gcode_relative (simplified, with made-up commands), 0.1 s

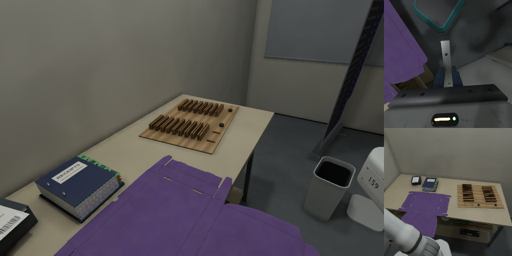R 317 347 164, -4 -3 -100, -66 75 0, 17. Base. Camera 545 328 535, 9 -86 -51, -100 -9 -3

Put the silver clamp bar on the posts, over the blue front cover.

G91 G1 X0.0 Y0.0 Z0.0 A0.0 B0.0 C0.0 S0.3
M100 (base) 1.3 0.0 0.0
